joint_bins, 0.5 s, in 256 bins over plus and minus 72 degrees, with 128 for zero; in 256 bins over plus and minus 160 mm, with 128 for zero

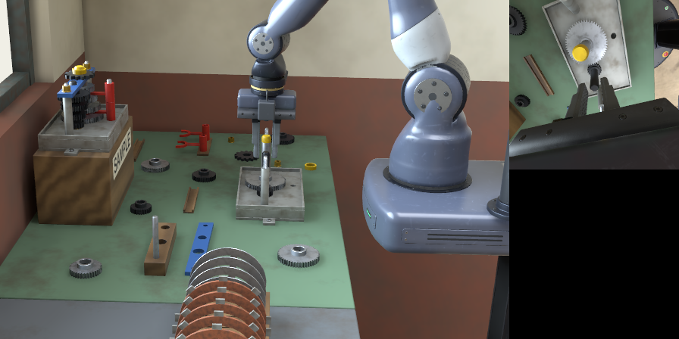R joints 16 25 116 0 39 75, 364 -89 119, 0 0 -100, -100 1 0, 24. Torso joints 575. Camera 368 1437 669, 1 -93 -36, -100 -2 2

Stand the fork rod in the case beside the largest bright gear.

106 125 116 128 143 150 63 128
